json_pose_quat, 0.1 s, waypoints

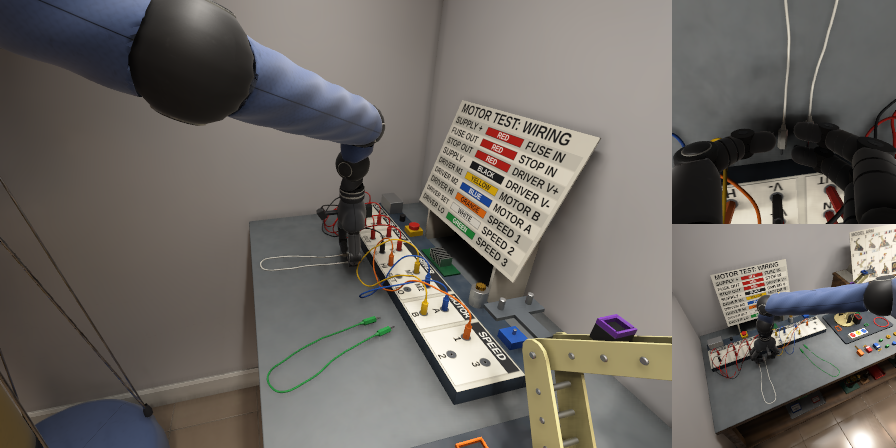R 878 -136 26, 4 9 -100, 28 95 10, 19, tips 0 -21 159, 15 21 160, -15 20 160. Base. Camera 543 -840 538, 34 81 -47, 92 -39 0
{"arm": {"position": [0.878, -0.136, 0.026], "rotation": [0.015, 0.142, 0.989, 0.047], "gripper": 0.019, "thumb": [0.000, -0.021, 0.159], "index": [0.015, 0.021, 0.160], "middle": [-0.015, 0.020, 0.160]}, "base": [0.000, 0.000, 0.000]}

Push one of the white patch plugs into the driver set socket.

{"arm": {"position": [0.878, -0.136, 0.003], "rotation": [0.016, 0.142, 0.989, 0.049], "gripper": 0.020, "thumb": [0.000, -0.022, 0.159], "index": [0.015, 0.020, 0.159]}}
